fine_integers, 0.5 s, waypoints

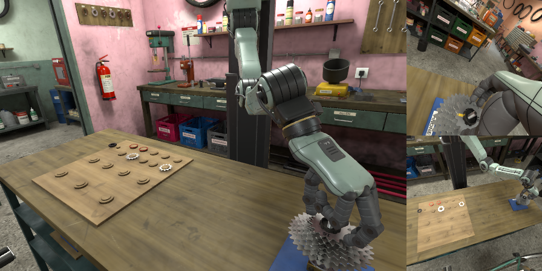R 774 315 146, 0 0 -100, 63 78 0, 59, tips 19 17 149, 31 95 150, 9 95 150, -13 49 80. Base. Camera 1150 226 450, -86 -36 -37, -37 93 -5
77357,31507,14641,10516,29590,30,5911,1888,1714,14899,3063,9538,15023,852,9532,14981,-1342,4868,7956,0,0,0

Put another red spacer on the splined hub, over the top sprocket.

77385,31536,18217,10517,29588,33,5955,1898,1699,14911,3061,9542,15025,848,9530,14993,-1343,4871,7896,-2,1,1
